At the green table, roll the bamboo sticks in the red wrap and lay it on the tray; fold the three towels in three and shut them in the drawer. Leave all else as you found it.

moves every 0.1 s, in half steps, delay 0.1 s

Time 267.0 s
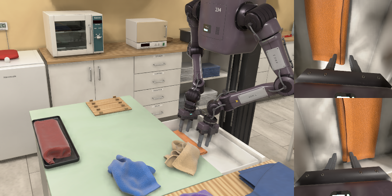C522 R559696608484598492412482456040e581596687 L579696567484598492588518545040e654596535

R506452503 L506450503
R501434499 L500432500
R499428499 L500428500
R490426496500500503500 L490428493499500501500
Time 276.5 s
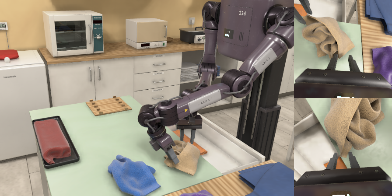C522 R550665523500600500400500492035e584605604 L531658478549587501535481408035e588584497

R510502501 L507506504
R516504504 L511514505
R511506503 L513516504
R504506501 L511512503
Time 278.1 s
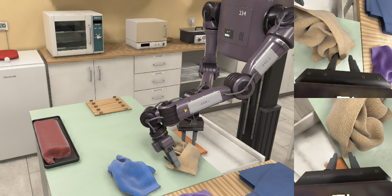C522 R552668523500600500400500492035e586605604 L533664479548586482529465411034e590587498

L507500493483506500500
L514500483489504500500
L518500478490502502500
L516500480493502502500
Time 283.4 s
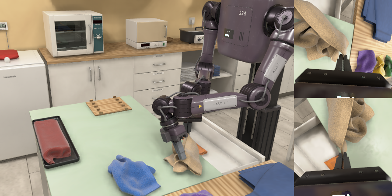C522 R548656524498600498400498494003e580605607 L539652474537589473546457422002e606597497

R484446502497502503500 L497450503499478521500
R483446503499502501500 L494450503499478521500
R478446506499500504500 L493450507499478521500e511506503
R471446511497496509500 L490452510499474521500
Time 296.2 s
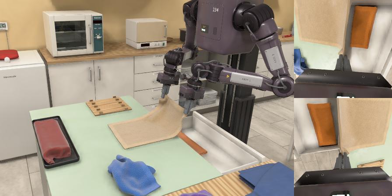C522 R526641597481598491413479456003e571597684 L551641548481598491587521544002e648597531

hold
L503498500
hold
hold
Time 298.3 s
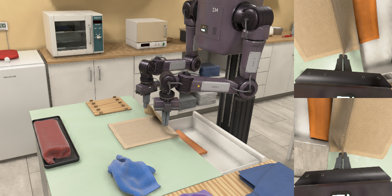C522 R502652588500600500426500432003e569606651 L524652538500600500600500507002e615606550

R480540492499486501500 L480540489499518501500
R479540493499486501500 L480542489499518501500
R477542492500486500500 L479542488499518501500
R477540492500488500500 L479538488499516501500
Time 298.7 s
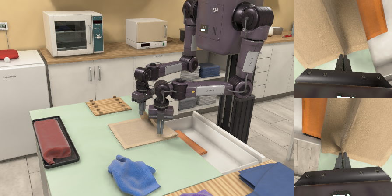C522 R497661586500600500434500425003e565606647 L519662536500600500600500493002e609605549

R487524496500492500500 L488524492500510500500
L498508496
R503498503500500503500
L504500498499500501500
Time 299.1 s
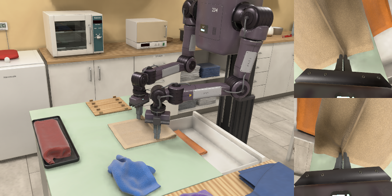C522 R495666585501600500438500422003e562605645 L516666534500600501599500487002e606605547

hold
R500500503500500500537 L503500500500500500538
hold
L504502498
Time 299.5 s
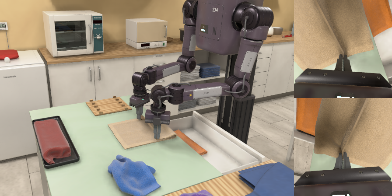C522 R495666585500600500438500422003e562606646 L516666534500600501599500487002e606605547

hold
hold
hold
L501498501
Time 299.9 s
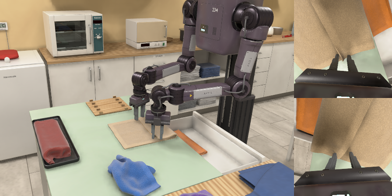C522 R495666585500600500438500422040e562606646 L516666534500600501599500487033e606605547

R501500501
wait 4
R500500500 L500500500
R489500500500498500500 L493500493500496500500
R475500501500496500500 L484500488500492500500
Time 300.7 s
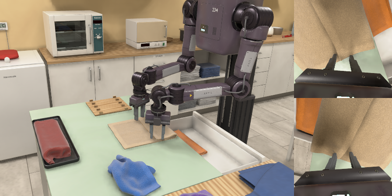C522 R495666585500600500438500422040e561606646 L516666534500600500599500487040e606605547

R467498499500496500500 L478500485500490500500
R469500501500496500500 L478498485500490500500
R469498501499496501500 L480498483499492501500
R470496499 L480496483499490501500
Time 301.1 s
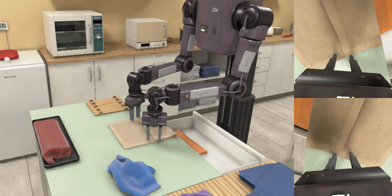C522 R488666585500600500440500420040e557605643 L512666531500600501600500494040e601604546

R467488491500510500500 L474486484500482500500
R461476480500522500500 L466478484500474500500
R458472474500528500500 L460474484500472500500
R460474473500530500500 L460474487500470500500
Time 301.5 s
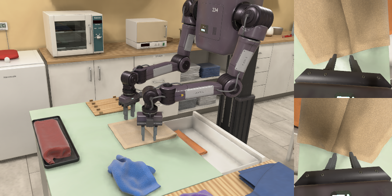C522 R480664583500600500435500424040e551603639 L506664527500600500600500507040e595602544

R458480471501532501500 L453480485500468500500
R453488469501534501500 L447488483499468501500
R450492466499534501500 L443490481499466501500
R454492467499530501500 L446492484500468500500
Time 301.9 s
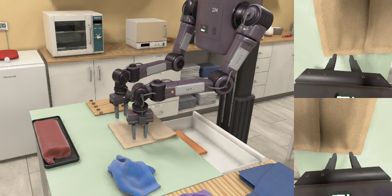C522 R470660576500600501418500442040e542599631 L495660523500600500595500531040e584598542

R474494481500518500500 L467494491500482500500
hold
hold
hold
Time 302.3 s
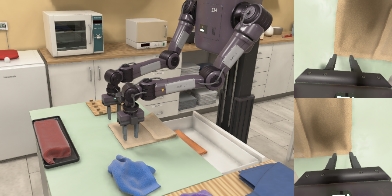C522 R463659571500600500411501455040e535595626 L486660521500600500590500544040e575593541

hold
R500500500
L500500497500498500500
L500500497
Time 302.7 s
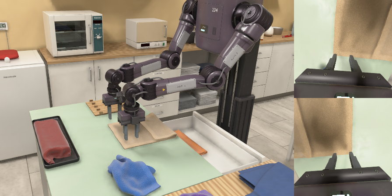C522 R463659571500600500411500455040e535595626 L487659521500600500590500544040e575593541

hold
hold
hold
hold
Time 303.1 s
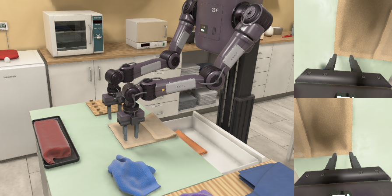C522 R463659571500600500411500455040e536595626 L487660521500600500589500545040e575592541

R494510497501502499500 L493510496501500499500
R487522493501502496500 L483522492503500494500
R483526489503500494500 L477526492503500494500
R484524490503500494500 L479524493503500494500
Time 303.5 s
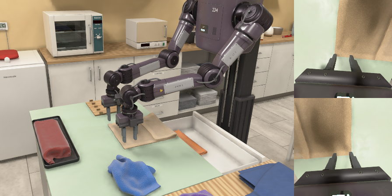C522 R462662571502600501410502456040e533593624 L485662520502600501589498545040e570589540

R494518494 L491518497
R503514500500500500500 L503512500
R506512503 L509514503
R503512503 L504512501
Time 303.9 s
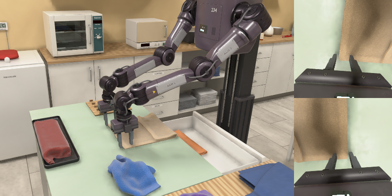C522 R459667569505600502411505456040e528588621 L481668519505600502589494545040e563582538

R503508503
L504500501
hold
hold
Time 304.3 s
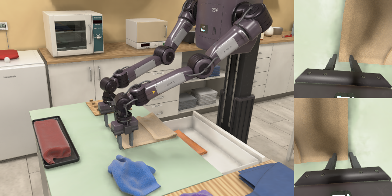C522 R460669569504600502411505456040e527588620 L481669519505600502589495545040e560579537

R503500503500500500497 L507502501500500500497
hold
hold
hold
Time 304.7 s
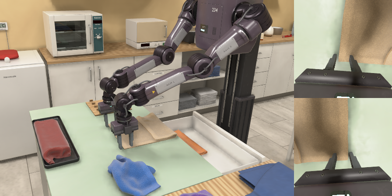C522 R460669569505600502411505456040e527587620 L481669519505600502589495545040e560578537

hold
R501500501500500500497 L507500501499500501497
hold
R501500501501500501497 L506502500501500501497
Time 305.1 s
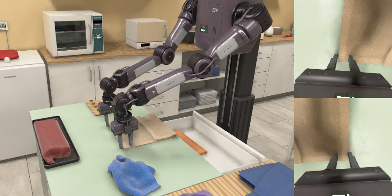C522 R460669569505600502411505456034e527587620 L481669519505600502589495545035e561579537

hold
R503502503499500501497 L507502501500500500497
hold
R503500503500500500497 L506502503499500501497
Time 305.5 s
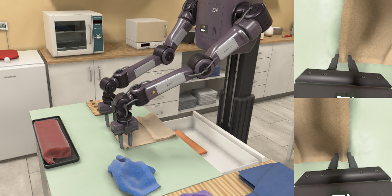C522 R460669569505600502411505455028e527587620 L481669519505600503589495545029e560579537

hold
R501502501500500500497 L506502500500500500497
hold
R501500501500500500497 L506502500500500500497
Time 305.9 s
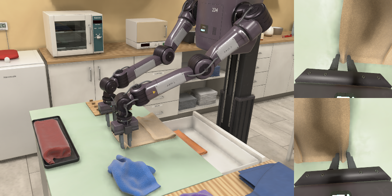C522 R460669569505600502411505455023e527587620 L481669519505600503589495545023e560579537

hold
R501502501499500501497 L507502501499500501497
hold
R503502503501500501497 L507502501500500500497
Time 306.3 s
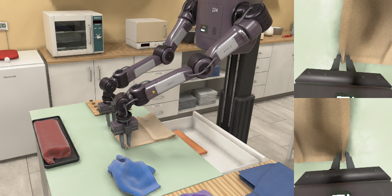C522 R459669569505600502411505455017e527587620 L481669519504600502589495545018e561579537

R503502503
R503502503500500500497 L506502500500500500497
hold
R503502503500500500497 L507502501500500500497
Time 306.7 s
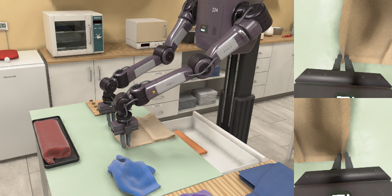C522 R460669569505600503411505455011e527587620 L481669519505600503589495544012e560579537

hold
R501502501500500500497 L507502501500500500497
hold
hold
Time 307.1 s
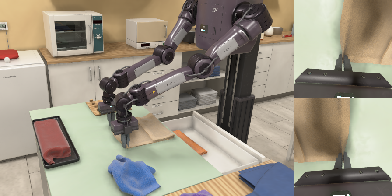C522 R460669569505600503411506455004e526587620 L481669519505600503589495544005e560579537

hold
hold
R511484505499500504505 L513486504499500501505
R519468509497500506500 L520468508499500504500
R524458512 L527456509497500506500
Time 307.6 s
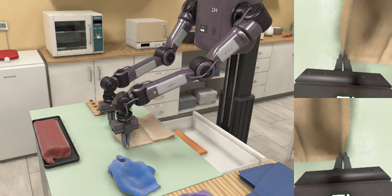C522 R460667569503600502411504455004e528589621 L482667519504600502589495544004e563582538

R529448511497500506500 L530448512497498506500
R534444513497500506500 L534446516497500506500
R544448520 L546448522
R553454526 L556452526
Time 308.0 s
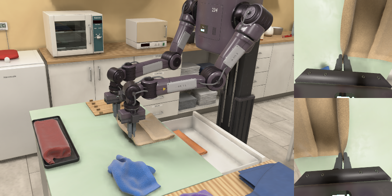C522 R467656572500600500411500455004e538597628 L489656522499600500590501545004e576593541

R557456527 L561454528
R559460528 L563460530
R560478530501500496500 L563478530501500496500
R560494530503500494500 L562494531504500493500e538514503
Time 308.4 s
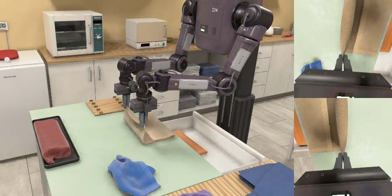C522 R479647578500600500411500455004e548602635 L502647528499600500590501545004e590600544

R559500528503500494500e533510529 L560500530504500493500e540512502
R559506528504500493500 L559506528501500493500
R554518527504500493500 L556518526501500493500
R551528524503500494500 L551528524504500493500
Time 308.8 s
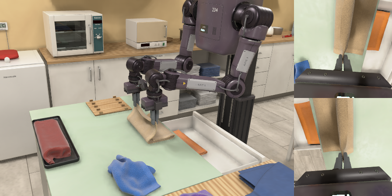C522 R492648585505600503411506455004e557605641 L514648535505600502589495545004e600604545

R549532522503500494500 L550532523504500493500
R544534520503500494500 L546534522503500494500
R536538518503500494500 L536538518503500494500
R527540515 L529540514
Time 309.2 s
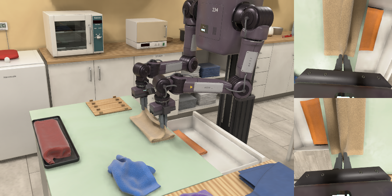C522 R502655589509599505411510455004e564606646 L525655540509599505589490544004e608605548

R523540514501500496500 L526540514503500497500
R520534511501500496500 L523534511501500496500
R514518505 L513518507
hold
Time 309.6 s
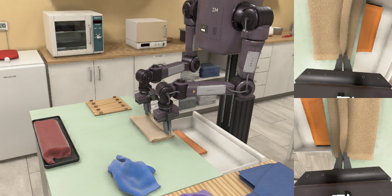C522 R507663592512599506412514455004e568606648 L530664542512599506589486544004e612606550

hold
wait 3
R500498500
L503498500
hold
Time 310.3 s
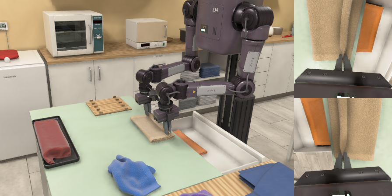C522 R506663592512599506412514455004e568606648 L529664542512599506589487544004e612606550

hold
R503498500500500500536 L501498501500500500535
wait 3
R501500501
hold
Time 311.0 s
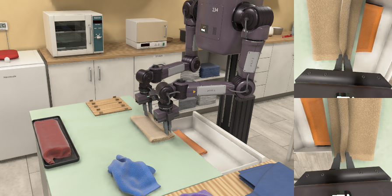C522 R507663591512599506412514455024e568606648 L530663542512599506589487544012e613606550

hold
R501498501
hold
L504498501
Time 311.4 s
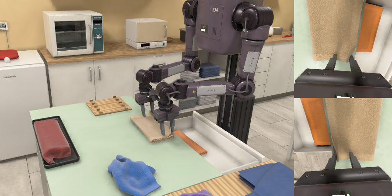C522 R506663592512599506412514455040e568606648 L530663542512599506589486544039e612606550

hold
hold
R504498501
R510498504 L507498504
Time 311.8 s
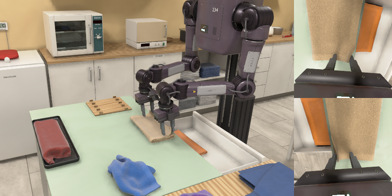C522 R507663592512599506412514455040e568606648 L530663542512599506589486544039e613606550

R517498508 L516498510
R520496511 L523498511
R523496511 L523496511
R521498509 L520496511
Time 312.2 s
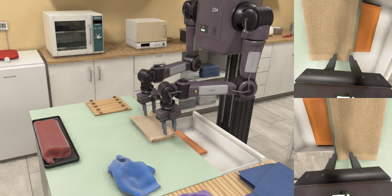C522 R509663593512599506412514455040e570606650 L533663544512599506589486544039e616606550

R520498511 L520498511
R520496511 L521498509
R523498511 L521498509
R516498507 L514496508
